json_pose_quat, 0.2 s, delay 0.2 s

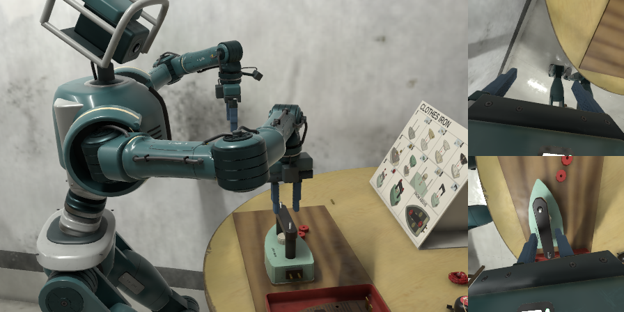R 416 -151 934, 0 1 -100, 100 7 0, 36. L 340 297 1009, 0 1 -100, 0 -100 -1, 110. Base. Camera 203 -1235 1467, 9 93 -35, 99 -10 -4
{"right": {"position": [0.416, -0.151, 0.934], "rotation": [0.002, -0.681, -0.732, -0.002], "gripper": 0.036}, "left": {"position": [0.340, 0.297, 1.009], "rotation": [0.003, -1.000, 0.000, 0.001], "gripper": 0.110}, "base": [0.000, 0.000, 0.000]}

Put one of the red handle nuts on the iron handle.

{"right": {"position": [0.438, -0.109, 0.948], "rotation": [0.003, -0.422, -0.907, -0.001]}, "left": {"position": [0.340, 0.297, 1.008]}}
